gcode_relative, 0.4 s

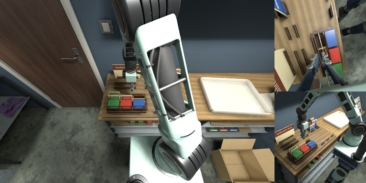R 439 171 978, 0 0 -100, -100 0 0, 14. Base. Head 0 55. Camera -8 135 1581, 57 0 -82, 0 -100 0

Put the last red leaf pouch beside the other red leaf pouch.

G91 G1 X44.7 Y-68.3 Z1.4 A0.0 B0.0 C0.0 S17.0
